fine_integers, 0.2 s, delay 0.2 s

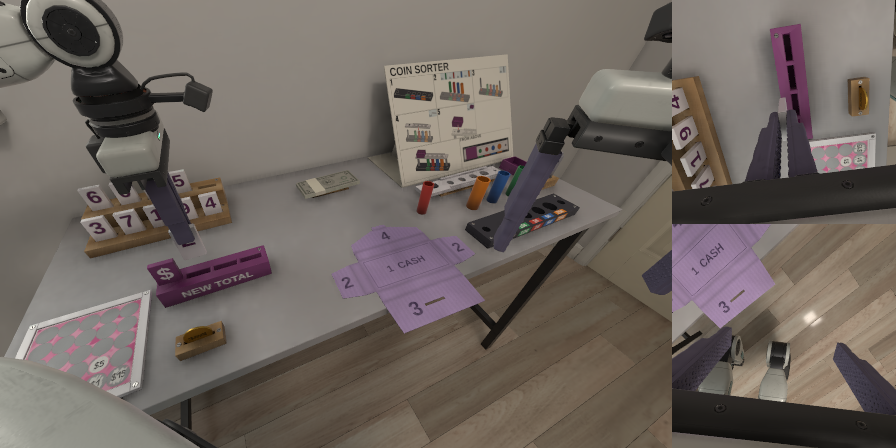R 425 -118 186, 0 0 -100, 0 -100 0, 128. L 329 379 114, 1 1 -100, -67 -74 -2, 8. Base. Camera 147 35 394, 69 31 -65, 41 -91 0
42485,-11780,18624,-31411,-5,10,12800,32936,37851,11398,-29181,11271,-114,785,0,0,0

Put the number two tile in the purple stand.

42495,-11785,18619,-31415,-5,-6,12800,31614,36721,9546,-29293,11301,4,0,-4,0,0
